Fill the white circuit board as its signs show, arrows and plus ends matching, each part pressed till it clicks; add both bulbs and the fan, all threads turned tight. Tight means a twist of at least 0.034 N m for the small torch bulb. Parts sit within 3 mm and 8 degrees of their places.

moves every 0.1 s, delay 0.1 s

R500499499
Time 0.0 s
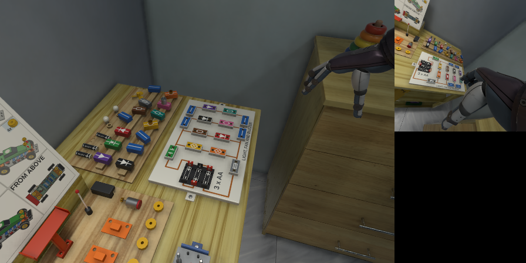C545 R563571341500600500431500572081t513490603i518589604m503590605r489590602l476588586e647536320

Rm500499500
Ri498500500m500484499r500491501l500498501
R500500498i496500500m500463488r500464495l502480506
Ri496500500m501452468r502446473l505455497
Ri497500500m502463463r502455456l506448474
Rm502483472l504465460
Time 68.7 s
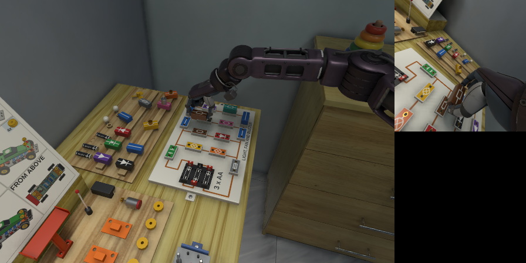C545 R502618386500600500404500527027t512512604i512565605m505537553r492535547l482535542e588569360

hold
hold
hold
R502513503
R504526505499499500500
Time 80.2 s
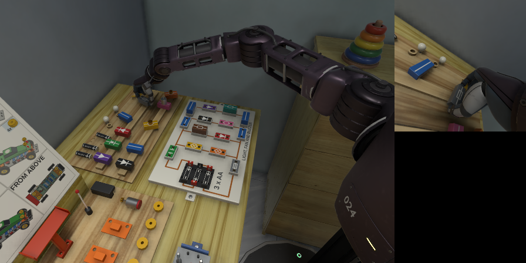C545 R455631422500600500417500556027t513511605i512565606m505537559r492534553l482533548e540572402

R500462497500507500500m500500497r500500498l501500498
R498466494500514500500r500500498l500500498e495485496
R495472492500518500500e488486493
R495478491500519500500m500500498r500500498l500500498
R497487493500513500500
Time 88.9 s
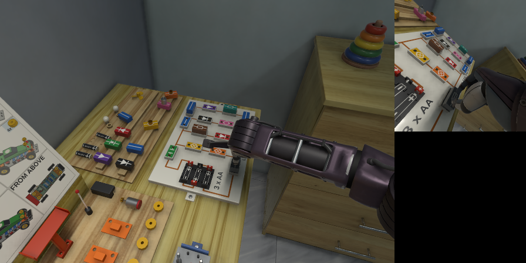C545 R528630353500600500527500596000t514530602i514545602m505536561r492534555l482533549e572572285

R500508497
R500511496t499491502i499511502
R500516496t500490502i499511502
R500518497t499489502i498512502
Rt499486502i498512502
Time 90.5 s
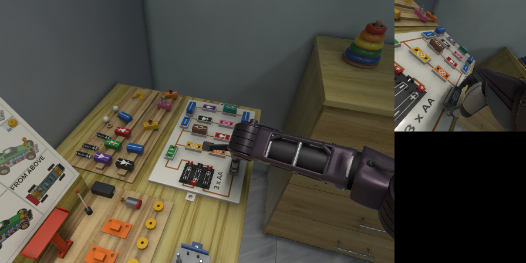C545 R528631353500600500527500596029t512513605i511573606m505536562r492534555l482533550e571572285

R493479496500493500500t500493499i501505499
R484471491500485500500i501499500
R480472490500482500500i501497500
R481477491500484500500
R486485493500490500500
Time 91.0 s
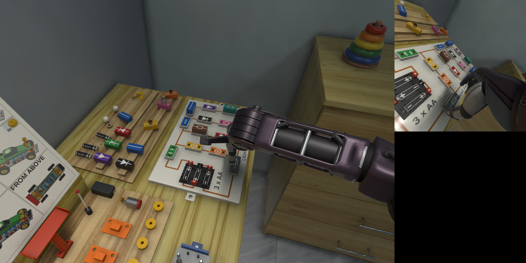C545 R521619350500600500505500600036t512507604i512574606m505536562r492534555l482533550e574567285

R493493496
R498498498500499500500
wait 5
R500500499
hold
hold
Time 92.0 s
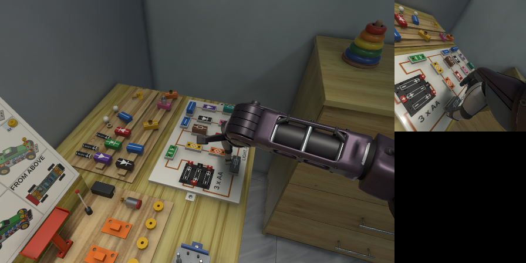C545 R519618350500600500501500600037t512506604i512574606m505536562r492534555l482533550e573567285

hold
B500498501
B500494504
B500488509
B501481514
B501475519
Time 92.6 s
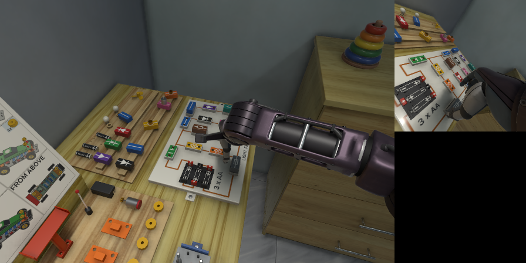C545 R517617352500600500499500600037t512506604i512574606m505536562r492534555l482533550e573567289

B501469523
B501463527
B502457531
B503453535
B503448538
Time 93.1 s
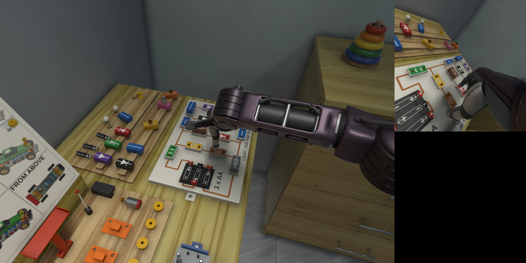C545 R509618364500600500489500599037t512506604i512574606m505536562r492534555l482533550e571567306

B503444541
B503441543
B503439545
B504436547
B504434549
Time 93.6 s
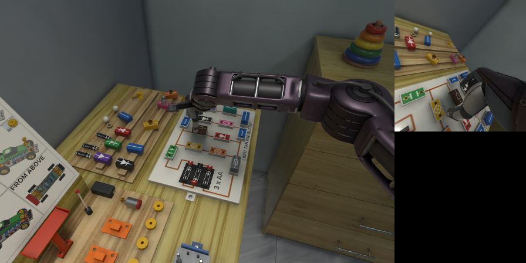C545 R494617379500600500473500596037t512506604i512574606m505536562r492534555l482533550e564567333

B504434548
B504434549
B505435548
B504436547
R500499498 B504437546
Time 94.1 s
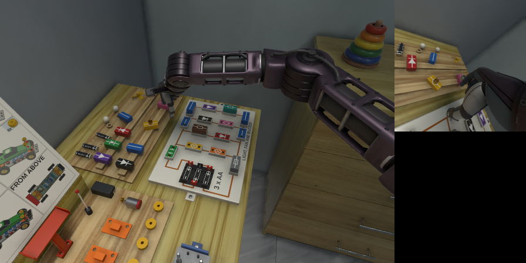C545 R474618394500600500457500590037t512506604i512574606m505536562r492534555l482533550e552567361

B503441544
B503444542
B503447539
B503452535
B502457532
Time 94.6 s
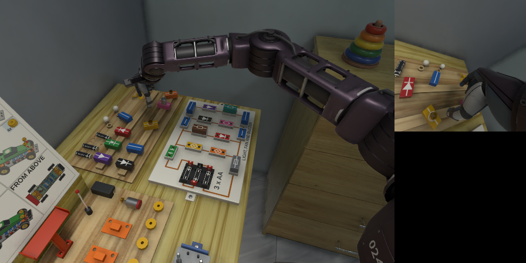C545 R456618404500600500444500583037t512506604i512574606m505536562r492534555l482533550e538567382

B502462529
B501468524
B501474519
B500480515
B500486510
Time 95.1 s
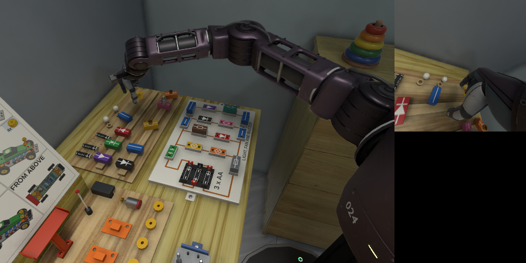C545 R446618407500600500437500578037t512506604i512574606m505536562r492534555l482533550e529567393

B500493505
hold
hold
R496511492500491500500
R492524487500482500500
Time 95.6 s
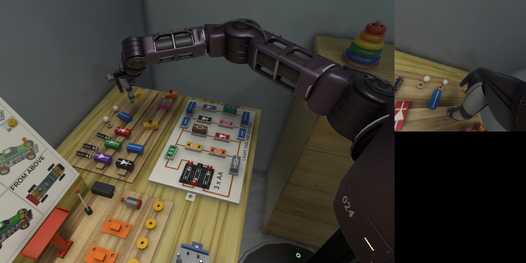C545 R444619407500600500433500574037t512506604i512574606m505536562r492534555l482533550e527567394

R491531487499480500500
R494528491499484500500
R498517495500491500500
hold
hold
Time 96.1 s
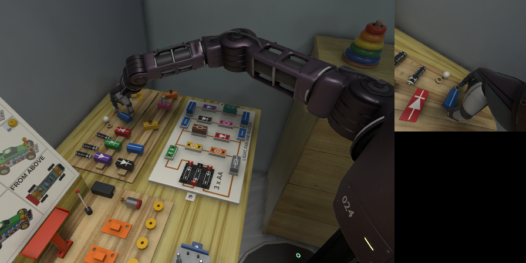C545 R441630403501600500418501557037t512506604i512574606m505536562r492534555l482533550e527572393

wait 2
R501505500500499500500
R501510500
R501514500
R500513499t500506501i500496500
R501510499
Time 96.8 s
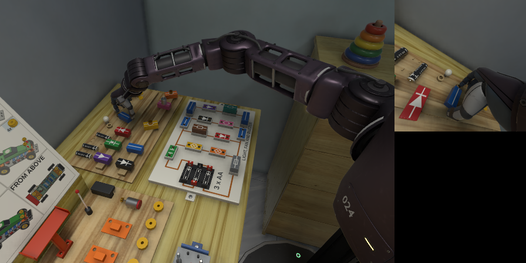C545 R441635403501600500417501556037t512506604i512574606m505536562r492534555l482533550e526575393

R501505499t500506500
R501502499i500496500
Rt500502500i500496500
Rt500503500i500496500
Rt501501500i501499500
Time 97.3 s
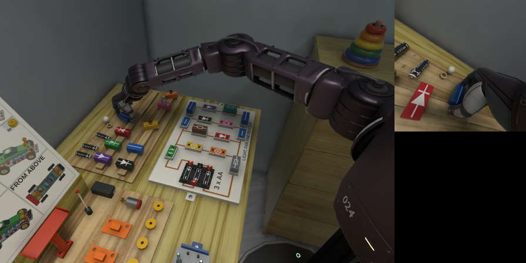C545 R441637403501600500417501556028t512512605i512568606m505536562r492534555l482533550e526575392

R501499500t501506499i501494499m500500499r500500499l501500499
R501492499t501510499i501490499m500500497r500500497l501500498
R501482500t501512498i501488498
R503467502500505501500t501513498i501487498m500500497l501500498
R505458505500509501500m500500497r500500498l501500498
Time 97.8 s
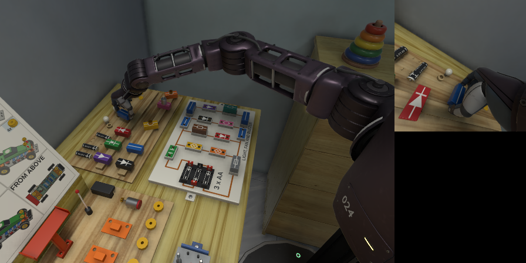C545 R441630404501600500419501558026t512513604i513567605m505537559r492534553l483533548e527573393

R507460508500511500500r500500498e505482503
R507470508500510500500m500500497r500500498l500500498
R505484505500507500500
Rm500500497r500500498l500500498
hold
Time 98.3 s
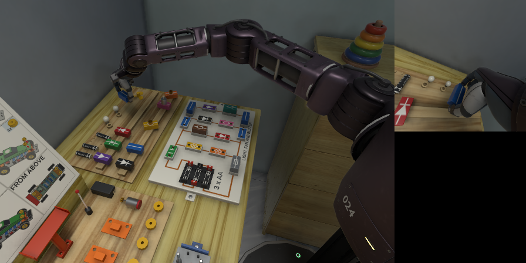C545 R444618407500600499428501569026t512513604i513567605m505537555r492534550l482533546e529567395

R500499499
Rm500501498r500501498l500501499
R501499499 B500504495
B500513487
B500525476
Rr500501499l500501499 B500535466
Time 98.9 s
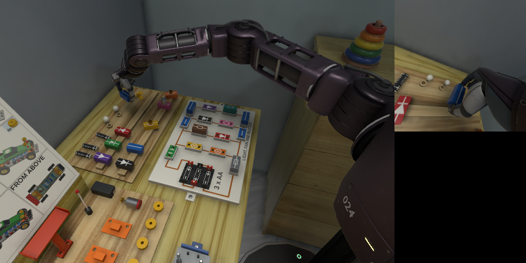C545 R446618408500600499429501571027t512513604i513567605m505538553r492535548l482534544e532567392

B501544457
B501551449
B502558442
B502563438
B503568434
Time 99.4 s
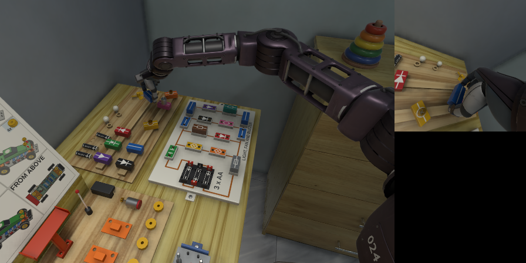C545 R469618406500600499443501582027t512513604i513567605m505538553r492535547l482535543e552567375

B503571430
B504571429
B503570430
B503568432
B503566435
